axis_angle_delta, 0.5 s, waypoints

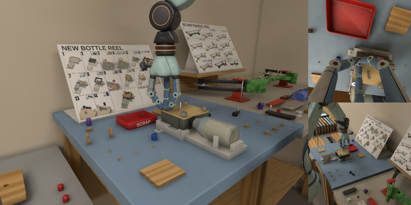R 424 234 77, 0 0 -100, -31 -95 0, 11, tips 0 -12 145, 11 6 146, -14 6 147. Base. Camera -22 610 243, 77 -58 -26, -60 -80 -1

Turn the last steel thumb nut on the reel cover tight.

position: -0.3 0.0 0.0; rotation: 0.00 0.00 1.00 1.0; gripper: 2.8; thumb: 0.0 -1.2 0.0; index: 1.1 0.7 0.0; middle: -0.9 0.6 0.0
base: 0.0 0.1 0.0
